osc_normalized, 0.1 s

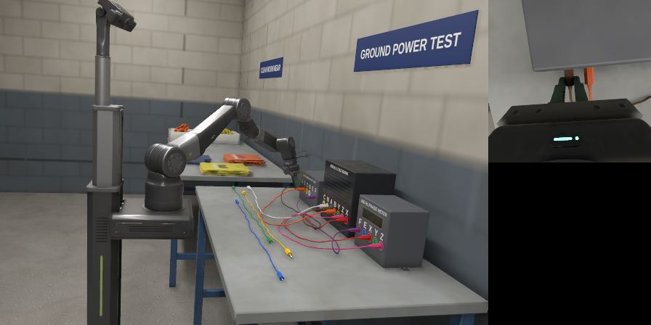R 717 408 912, 33 1 -94, 2 -100 0, 17. Base. Camera 85 -1546 1370, 17 97 -17, 98 -17 7

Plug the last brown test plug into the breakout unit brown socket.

[0.000, 0.000, 0.000, 0.000, 0.000, 0.000, 0.43, 0.000, 0.000, 0.000]
